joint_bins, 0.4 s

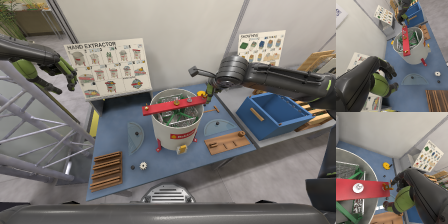R joints 97 49 -89 119 58 -90 85, 490 -189 1040, 3 -1 -100, 96 -26 3, 32, tips 15 14 124, 15 80 125, 6 43 74, -10 41 66, -22 39 60. L joints 111 80 -72 113 117 -87 -8, 359 299 1194, 0 0 -100, -64 77 0, 15, tips 15 -32 124, 23 -62 125, 6 -62 125, -10 -40 66, -22 -39 60. Torso joints 431. Base. Camera 99 1 1396, 64 0 -77, 0 -100 0

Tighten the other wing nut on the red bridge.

128 127 129 129 131 125 129 86 128 128 128 128 128 128 128 128 128 128 128 128 128 128 128 128 128 128 128 128 128 128 40 128 128 128 128 128 128 128 128 128 128 128 128 128 128 128 128 128 128 128
